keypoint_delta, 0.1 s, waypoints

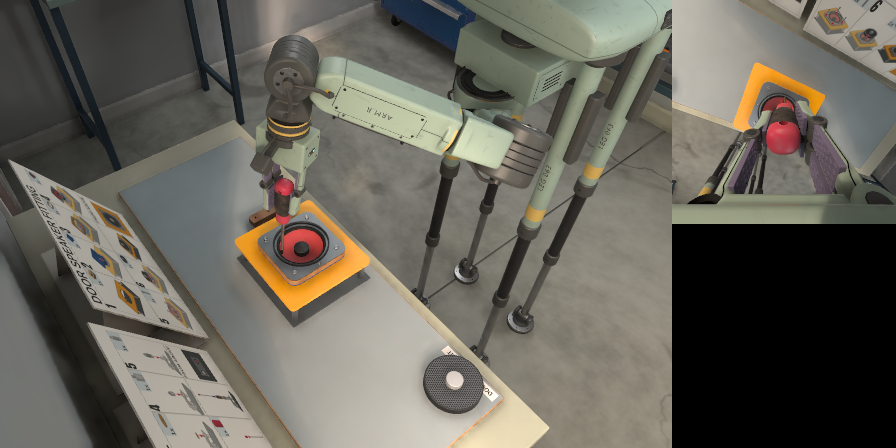R -84 671 640, -11 99 -5, -88 -7 47, 28. Base. Camera 921, 0 75 66, 100 0 0

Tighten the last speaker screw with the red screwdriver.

R486500510498500516506500487 B500500500
